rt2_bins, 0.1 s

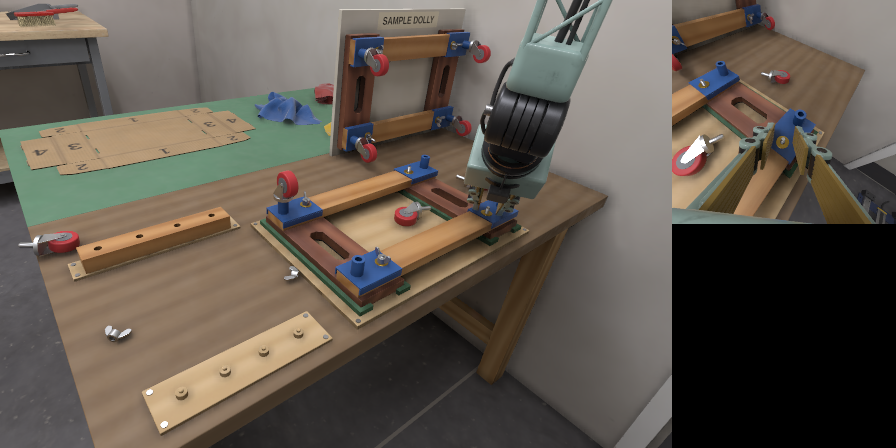R 738 -330 884, 34 -60 -73, -87 -50 0, 36. Base. Camera 358 417 1297, 64 -55 -54, -62 -78 7

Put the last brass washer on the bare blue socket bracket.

0 128 128 132 128 128 128 203 128 128 128
